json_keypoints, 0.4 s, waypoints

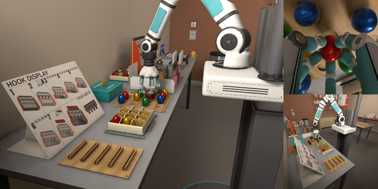R 455 -154 75, 0 0 -100, 2 100 0, 31, tips 0 -25 147, 22 -7 147, 13 19 147, -14 18 147, -22 -7 147. Base. Camera 170 1031 467, 25 -91 -32, -96 -27 1
{"arm": {"points": [455.0, -153.3, 195.0, 454.1, -179.2, 75.1, 455.2, -128.3, 74.9], "thumb": [0.0, -24.6, 146.9], "index": [22.4, -7.3, 147.3], "middle": [13.4, 18.5, 146.8], "ring": [-13.7, 18.3, 146.9], "little": [-21.9, -7.2, 147.2]}, "base": [0.0, 0.0, 0.000]}

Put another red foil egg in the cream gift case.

{"arm": {"points": [448.3, -86.8, 246.9, 447.6, -104.0, 127.0, 448.3, -70.4, 126.9], "thumb": [0.0, -15.2, 143.1], "index": [9.8, -3.2, 140.8], "middle": [5.5, 7.0, 140.4], "ring": [-5.7, 7.8, 140.5], "little": [-10.4, -3.2, 140.6]}}
